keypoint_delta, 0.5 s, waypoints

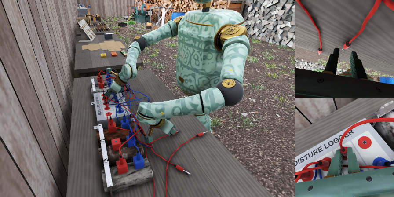R -241 497 857, -69 72 0, 0 -1 100, 12. L 107 528 601, 51 76 41, -64 1 77, 25. Base. Camera 578, 0 51 86, 100 0 0

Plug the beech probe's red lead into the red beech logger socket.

R497499500505505511505505487 L517525527500513480489513483
